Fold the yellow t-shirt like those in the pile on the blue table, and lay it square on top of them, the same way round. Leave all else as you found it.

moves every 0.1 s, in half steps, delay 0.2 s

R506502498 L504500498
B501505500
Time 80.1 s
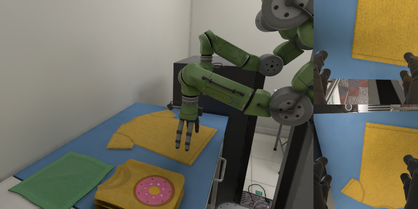C521 R560569485500600500458500409126t518426647i518574647m482574647r482426647e635535466 L530597412500600500542500591126t518574647i518426647m482426647r482574647e599550371

B503516500
B506531500
R499502488 B508543500
B509549500
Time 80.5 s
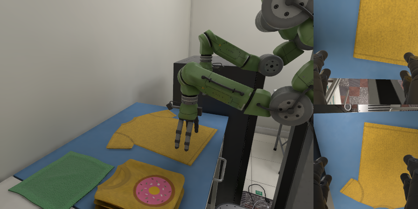C521 R559569483500600499458499409126t518426647i518574647m482574647r482426647e633534464 L528597410500600499542501591126t518574647i518426647m482426647r482574647e598550369

B508547500
B507539500
B505525500
hold
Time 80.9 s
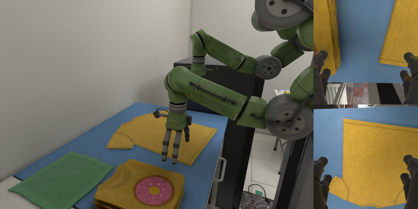C521 R546569464501600500458501409126t518426647i518574647m482574647r482426647e622534448 L515598391501600501542499591126t518574647i518426647m482426647r482574647e587550354

hold
hold
hold
hold
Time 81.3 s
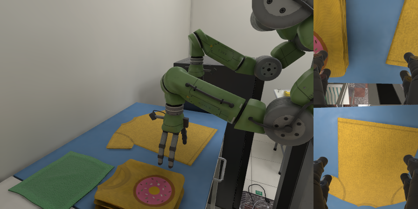C521 R545569463500600500458500409126t518426647i518574647m482574647r482426647e619534443 L514597389500600500542500591126t518574647i518426647m482426647r482574647e583549348

hold
hold
hold
hold
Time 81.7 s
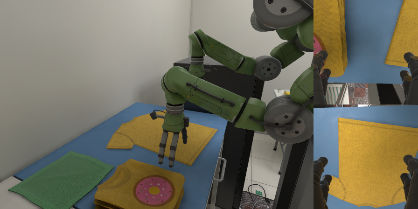C521 R544569462500600500458500409126t518426647i518574647m482574647r482426647e619534443 L514598389500600500542500591126t518574647i518426647m482426647r482574647e583550349

hold
R504504492498492502500t500501500i500499500m500499500r500501500 L484490507t500499500i500501500m500501500r500499500
R499504480498482504500t500505500i500495500m500495500r500505500 L461482510t500495500i500505500m500505500r500495500
R496506474498478504500 L449478511i500505500m500505500r500495500
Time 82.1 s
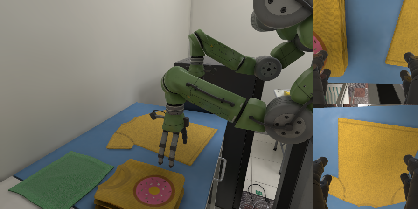C521 R544569462500600500458500409126t518426647i518574647m482574647r482426647e619534443 L514597389500600500542500591126t518574647i518426647m482426647r482574647e583549348

R496508474498478504500t500506500i500494500m500494500r500506500 L451480511t500494500i500506500m500506500r500494500
R497508476498478506500 L453478511i500504500m500504500r500496500
R501508478498478506500t500505500i500494500m500494500r500506500 L455478513t500495500i500506500m500506500r500494500
R501506476496480504500t500509500 L455478513t500491500
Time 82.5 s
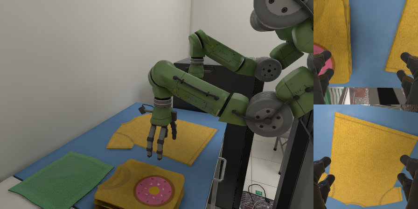C521 R543570458497600498473497404117t518433647i518567647m482567647r482433647e619536443 L503593392501600500542500591118t518567647i518433647m482433647r482567647e574548354

R499508476496480504500t500509500i500494500m500494500r500506500 L455478513t500491500i500506500m500506500r500494500e424478537
R497508476498478504500t500508500i500491500m500491500r500509500 L453478511t500492500i500509500m500509500r500491500e424476537
R497508478498478504500t500506500i500494500m500494500r500506500 L453478511t500494500i500506500m500506500r500494500e424478535
R497508478498478504500t500505500i500492500m500492500r500508500 L453480511t500495500i500504500m500504500r500496500
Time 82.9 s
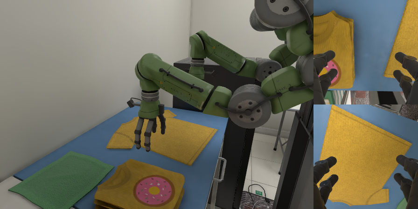C521 R541571453495600495488494401101t518443647i518560647m482560647r482440647e620538443 L492588395501600500542500591101t518557647i518440647m482440647r482560647e564545359

R497508476496478506500t500505500 L455478511t500495500i500506500m500506500r500494500
R497506476496478506500t500506500i500491500m500491500r500509500 L455478511t500494500i500510500m500510500r500490500
R499506476498480504500t500506500i500494500m500494500r500506500 L455476511t500494500i500511500m500511500r500489500
R499508476498480504500t500506500 L453478511t500494500i500504500m500504500r500496500
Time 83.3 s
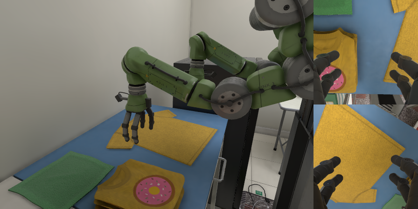C521 R540572449493599492504492400085t518450647i518551647m482551647r482449647e620539444 L481583398501600500542500591086t518550647i518448647m482448647r482552647e554540363

R497508476498478506500t500506500i500494500m500494500r500506500 L453478511t500494500i500506500m500505500r500494500
R497508478496478506500t500506500i500491500m500491500r500509500 L455478511t500494500m500505500
R497508478496478504500t500506500i500494500m500494500r500506500 L457478511t500494500i500507500m500507500r500493500
R497508478498478504500i500495500m500495500r500505500 L457476511
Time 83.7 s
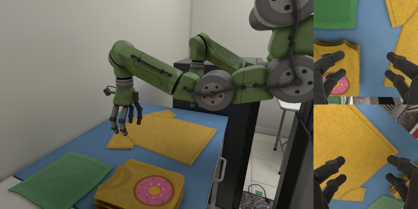C521 R538572444491599489520491402070t518458647i518544647m482544647r482456647e619540444 L471578401501600500542500591070t518542647i518457647m482456647r482543647e544536368

R499506478498480504500t500505500i500495500m500495500r500505500 L459478509t500495500i500505500m500505500r500495500
R501506484498488504500t500505500i500495500m500495500r500505500 L476486504t500495500i500505500m500505500r500495500
Rt500501499i500498499m500498499r500502499 L496496500i500505500m500505500r500495500
Rt500507498i500489498m500489498r500511498 Lt500493498i500510498m500510498r500490498
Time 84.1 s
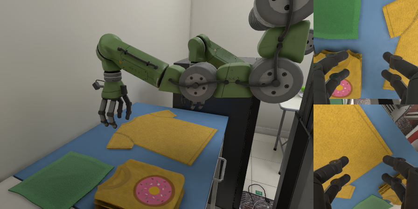C521 R537573440491598485534490407056t518464647i518537647m482537647r482463647e619541444 L461573404501600500542500591057t518536647i518463647m482463647r482537647e534530371

Rt500501500i500498500m500498500r500502500 Lt500499500i500502500m500502500r500498500
R506504496t500505499i500494499m500494499r500506499 L506502498500498502500
R501508488500496500500t500498501i500503501m500503501r500497501 L502508504500486502500
R497512482500492502500 L500512508498474502500i500499500m500499500r500501500e465498520
